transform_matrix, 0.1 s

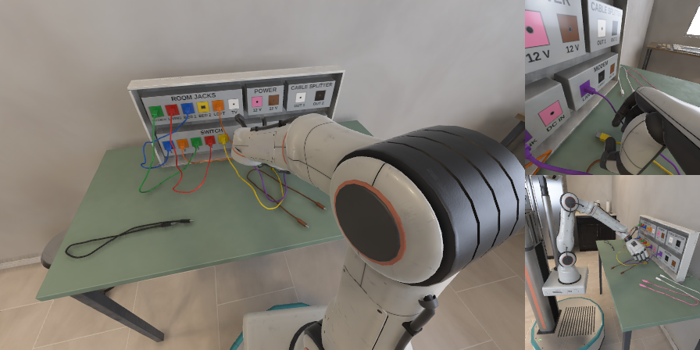R 641 52 41, 47 14 -87, 29 -96 0, 13, tips 24 43 155, 24 91 157, 9 62 106, -14 57 94, -30 56 85. Base. Camera 22 149 583, 71 -7 -70, -10 -100 0
matrix: 0.832 0.293 0.471 0.641 0.257 -0.956 0.142 0.052 0.491 0.003 -0.871 0.041; gripper: 0.013; thumb: 0.024 0.043 0.155; index: 0.024 0.091 0.157; middle: 0.009 0.062 0.106; ring: -0.014 0.057 0.094; little: -0.030 0.056 0.085
base: 0.000 0.000 0.000

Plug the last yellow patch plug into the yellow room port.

matrix: 0.831 0.292 0.474 0.650 0.256 -0.956 0.141 0.051 0.495 0.004 -0.869 0.018; thumb: 0.024 0.042 0.155; index: 0.024 0.091 0.156
